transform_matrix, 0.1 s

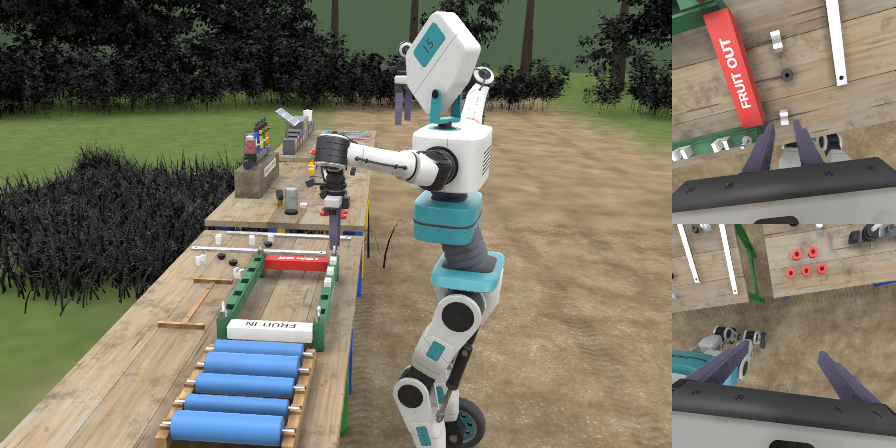R 310 -403 427, 0 0 -100, 0 -100 0, 128. L 364 178 92, 0 1 -100, 19 -98 -1, 34. Base. Camera -285 1879 721, 34 -89 -29, -93 -36 1
right matrix: 1.000 0.000 0.000 0.310 0.000 -1.000 0.000 -0.403 0.000 0.000 -1.000 0.427; gripper: 0.128
left matrix: 0.982 0.190 -0.005 0.364 0.190 -0.982 0.008 0.178 -0.003 -0.009 -1.000 0.092; gripper: 0.034
base: 0.000 0.000 0.000

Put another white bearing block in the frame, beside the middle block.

right matrix: 1.000 0.001 0.000 0.310 0.001 -1.000 0.001 -0.403 0.000 -0.001 -1.000 0.427
left matrix: 0.982 0.188 0.000 0.364 0.188 -0.982 0.004 0.178 0.001 -0.003 -1.000 0.069
